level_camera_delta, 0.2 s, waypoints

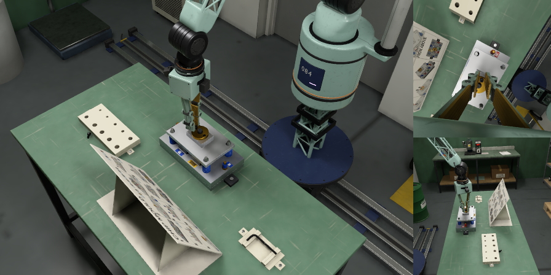R -61 1044 996, 0 100 0, 49 0 87, 17. Base. Camera 1198, -1 75 66, 100 1 0

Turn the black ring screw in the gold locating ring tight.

R499501496500459499500 B500500500
